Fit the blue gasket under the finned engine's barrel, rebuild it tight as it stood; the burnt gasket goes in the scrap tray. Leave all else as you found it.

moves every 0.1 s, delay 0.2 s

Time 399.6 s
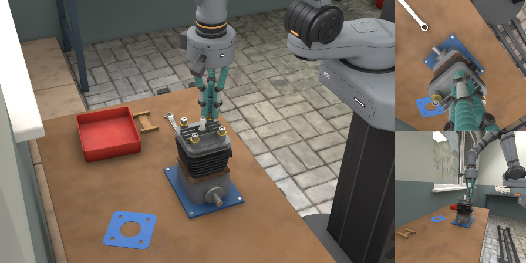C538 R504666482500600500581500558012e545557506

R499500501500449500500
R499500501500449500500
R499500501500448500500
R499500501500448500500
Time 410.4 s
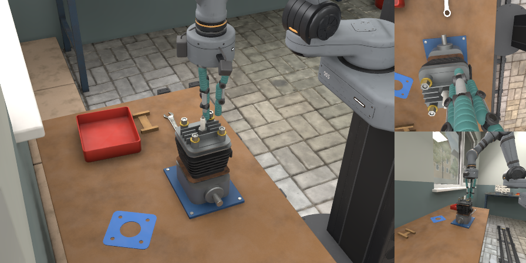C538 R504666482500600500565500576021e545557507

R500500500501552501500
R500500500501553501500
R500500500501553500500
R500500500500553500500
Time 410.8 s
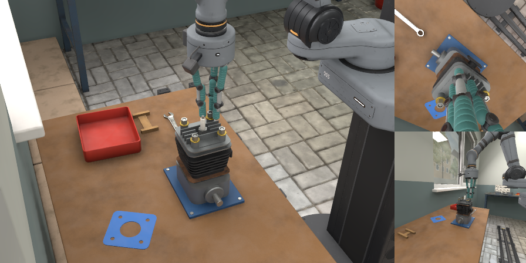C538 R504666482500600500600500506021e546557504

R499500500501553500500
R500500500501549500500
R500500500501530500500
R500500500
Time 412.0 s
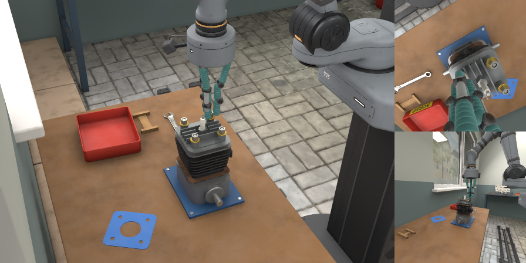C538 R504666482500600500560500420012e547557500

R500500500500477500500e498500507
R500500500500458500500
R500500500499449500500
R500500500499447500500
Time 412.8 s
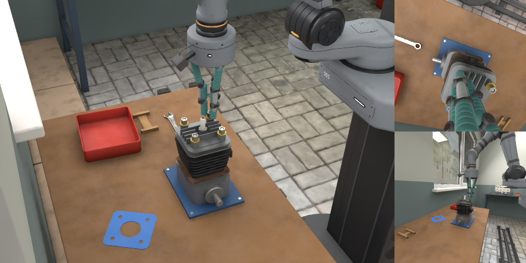C538 R504666482500600500599500512012e546557505

R500500500500447499500
R500500500499448500500
R500500500499448500500
R500500500500447499500
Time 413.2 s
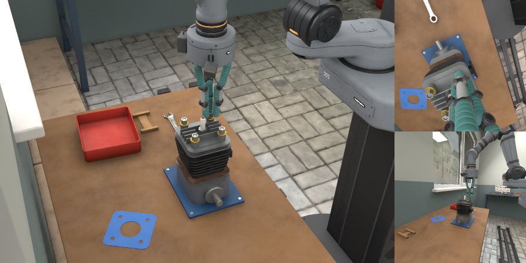C538 R504666482500600500561500580012e545558507

R500500500500447499500
R500500501500447500500
R500500501500447500500
R500500501500447499500
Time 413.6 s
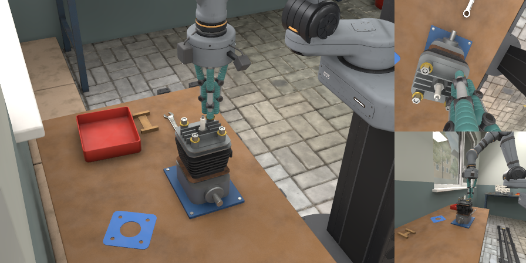C538 R504666482500600500485500599012e544558509

R500500500500448499500
R500500500500448500500
R500500501500447500500
R500500501500447499500
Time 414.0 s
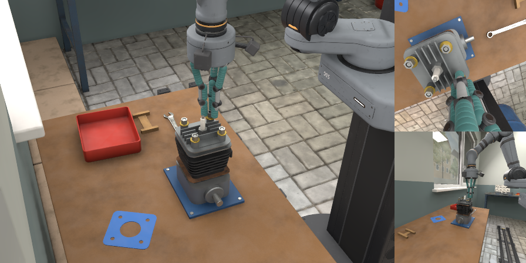C538 R504666482500600500418500558012e543559511

R500500501500447500500
R500500501500447500500
R500500501500447500500
R500500501500447500500
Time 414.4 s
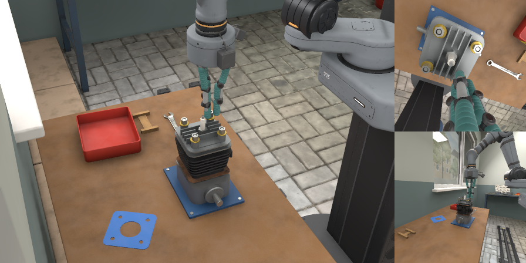C538 R504666482500600500402500480012e543559512

R500500501500448500500
R500500501500451500500
R500500501500469500500
hold
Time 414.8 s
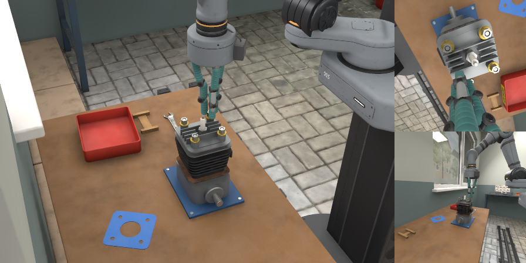C538 R504666482500600500445500416012e543560513

hold
hold
R500500501501500500510
R500500501501500500509
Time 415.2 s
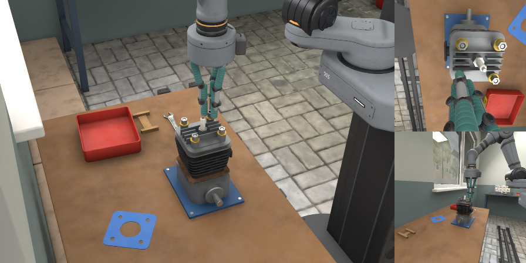C538 R504666482500600500461500408012e543560514

hold
hold
hold
R500500499
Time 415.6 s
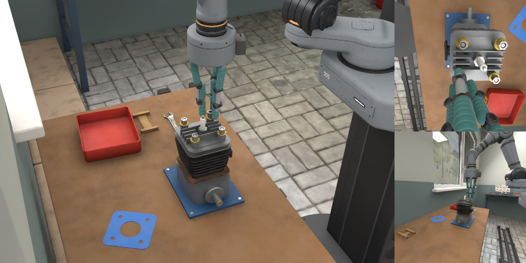C538 R504666482500600501461500408021e543560513

R500500499500512500500
R500500500500533500500
R500500500500548500500
R500500500500553500500
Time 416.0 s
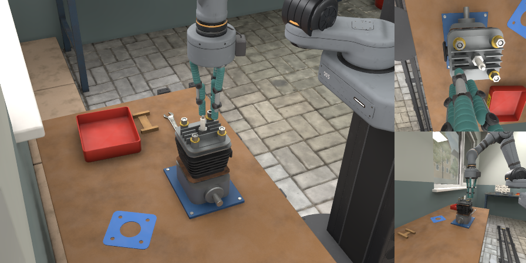C538 R504666482500600501441500419021e543560513

R500500500500553500500
R500500500500553501500
R500500500500553501500e500500500
R500500500500553500500
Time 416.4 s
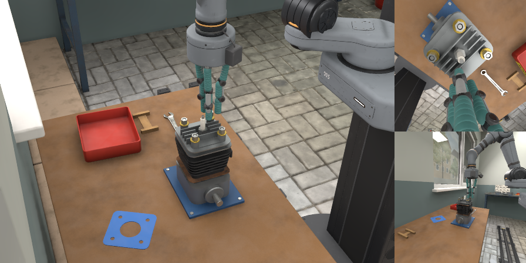C538 R504666482500600500401500487021e543559512

R500500500500553500500
R500500499500552500500
R500500499500552500500
R500500500500553500500
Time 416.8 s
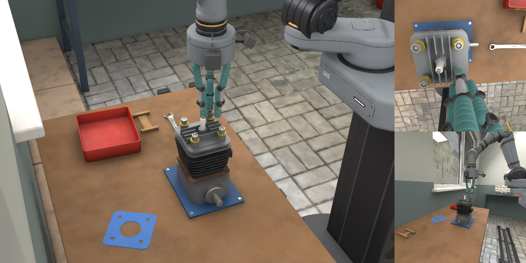C538 R504666482500600500421500562021e543559511

R500500500500553500500
R500500500500553500500
R500500500501553500500
R500500500501553500500
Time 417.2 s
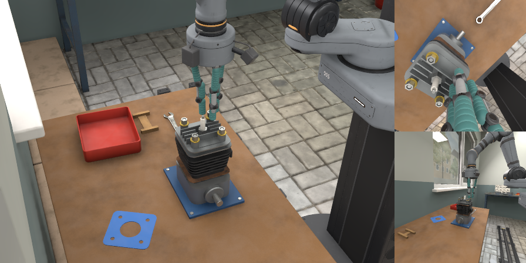C538 R504666482500600499491501600021e544558510

R500500500501552501500
R500500500500552501500
R501500500500553500500
R500500500500553500500
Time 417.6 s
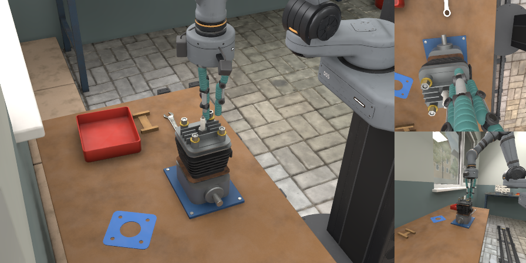C538 R504666482500600500565500576021e545557507

R500500500501552500500e502499497
R500500500501552500500
R500499500501553501500
R500500500501553501500
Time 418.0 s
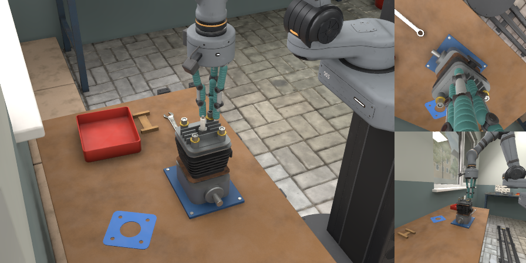C538 R504666482500600500600500506021e546557505

R500500499500553500500
R500500500500553500500
R500500501501541500500
R500500500501519500500
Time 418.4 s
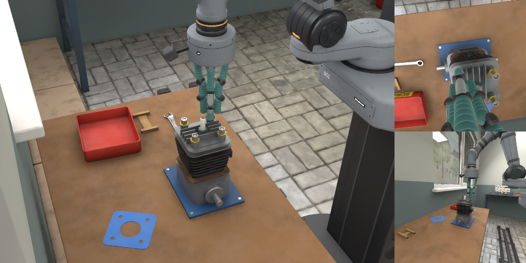C538 R504666482500600499573500432021e547557502

hold
R500500500
R500500500500500500479
hold
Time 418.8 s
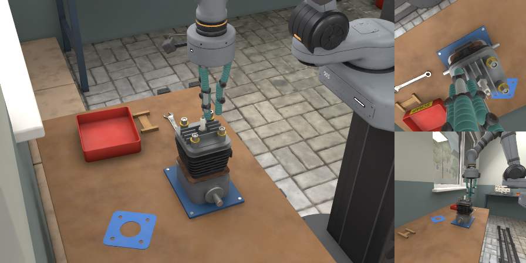C538 R504666482500600500560500420021e547557501

hold
hold
hold
hold
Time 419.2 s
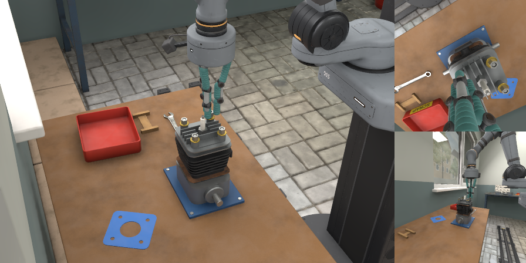C538 R504666482500600500560500420012e547557501

hold
hold
R500500500500488500500
R500500500500466500500
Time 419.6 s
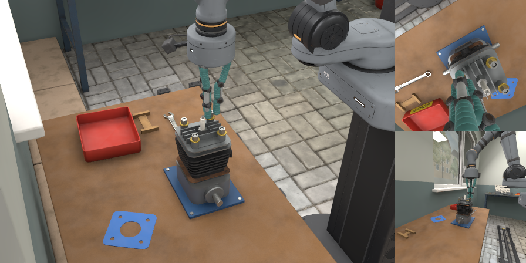C538 R504666482500600500560500420012e547557501

R500500500500452500500
R500500500500448500500
R500500500499447500500
R500500500499447499500
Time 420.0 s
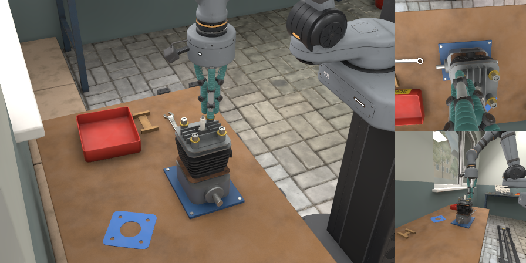C538 R504666482500600500596501471012e547557503

R500500500500447499500e495501510
R500500500500447500500
R500500500499448500500
R500500500499448500500
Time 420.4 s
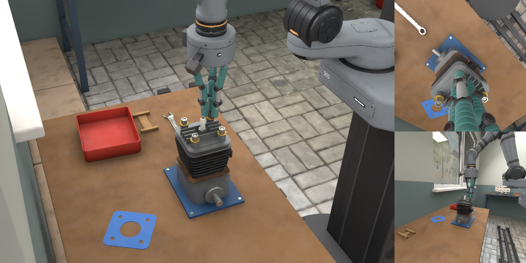C538 R504666482500600500587500550012e545557507

R500500500500447500500
R500500500500447499500
R500500500500447499500
R500500501500447500500
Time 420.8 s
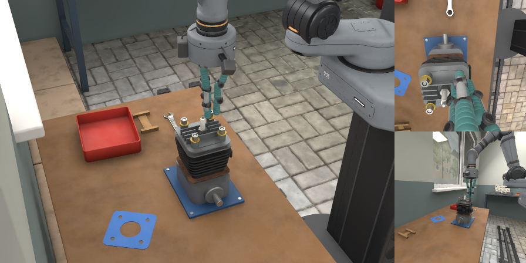C538 R504666482500600500524500597012e544558509

R500500501500447500500
R500500501500448499500
R500500500500448499500
R500500500500447500500
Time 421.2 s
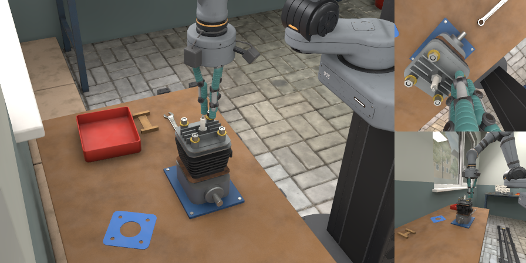C538 R504666482500600500447500585012e544558511

R500500501500447500500
R500500501500447499500
R500500501500447499500
R500500501500448500500
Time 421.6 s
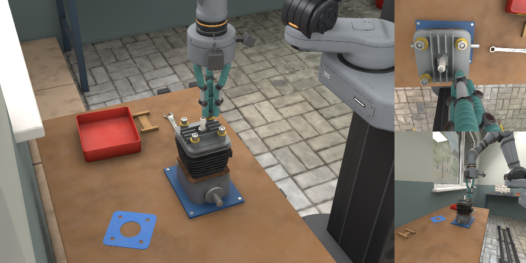C538 R504666482500600500402500520012e543559512

R500500501500448500500
R500500501500447500500
R500500501500447500500
R500500501500447500500
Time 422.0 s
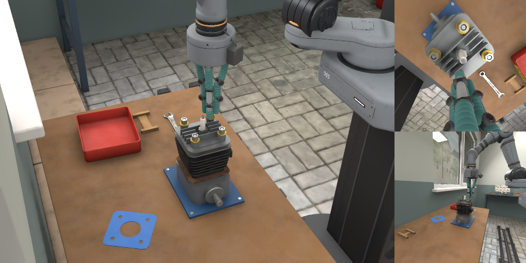C538 R504665482500600500417500444012e543559513

R500500501500459500500
R500500501500481500500
hold
R500500501500500500500
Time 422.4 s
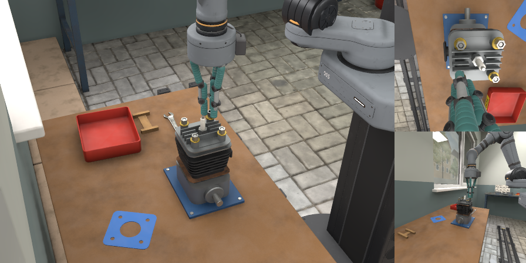C538 R504665482500600500461500408012e543560514

hold
hold
R500500501500500500510
R500500501500500500509
hold
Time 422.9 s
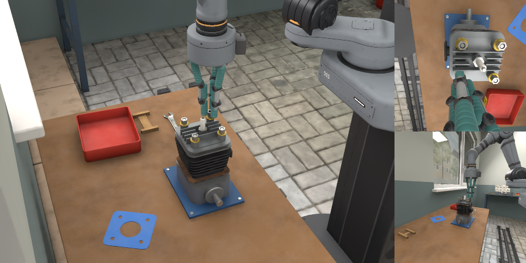C538 R504665482500600500462500408014e543560514

hold
R500500499500512500500
R500500499500534500500
R500500500500548500500
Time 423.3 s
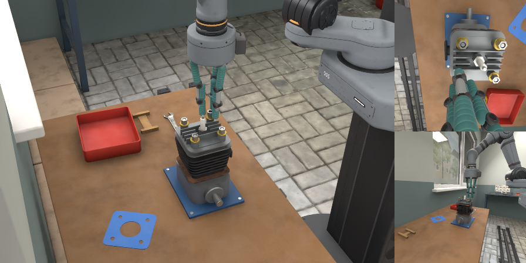C538 R504665482500600500455500411021e543560514

R500500500500552500500
R500500500501553500500
R500500500501553500500
R500500499500553500500
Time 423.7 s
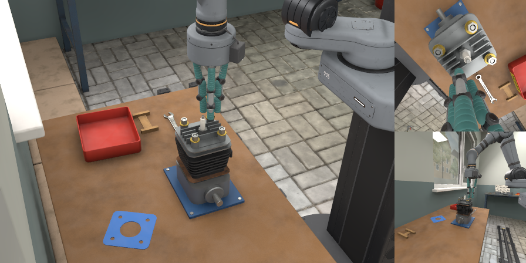C538 R504665482500600500406500467021e543559512

R500500500500553500500e500500500
R500500500500553500500
R500500500500552501500
R500500500500552500500
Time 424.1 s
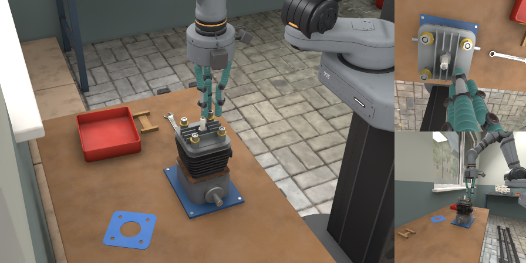C538 R504665482500600500411500545021e543559512

R500500500500553500500
R500500500501553500500
R500500500501553500500
R500500499500553500500
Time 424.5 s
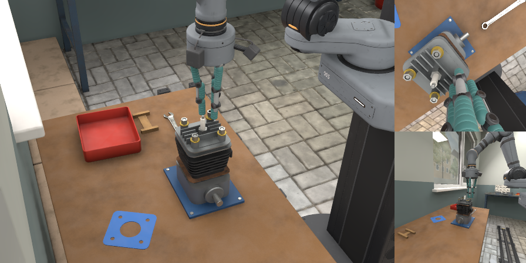C538 R504665482500600500471500596021e544558510

R500500500500553501500
R500500500501553501500
R500500500501552500500
R501500500500552500500e501499498
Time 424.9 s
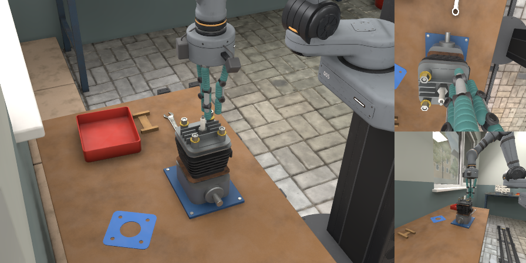C538 R504665482500600500549500587021e545558508

R501500500500553501500
R500500500500553501500
R500500499500553500500
R500500500501553500500
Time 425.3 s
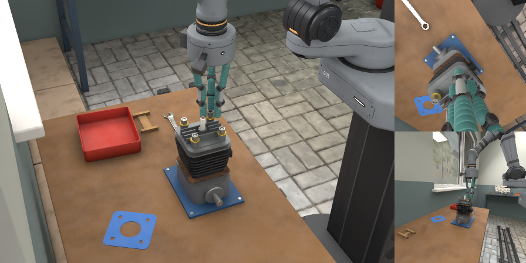C538 R504666482500600499597501525021e546557506

R500500500501552500500
R500500500501552500500
R500500500501553500500
R500500500500541500500
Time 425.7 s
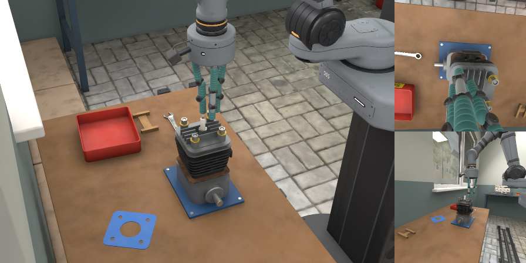C538 R504666482500600500585500448021e547557503

R500500500500519501500
hold
hold
R500500500500500499479
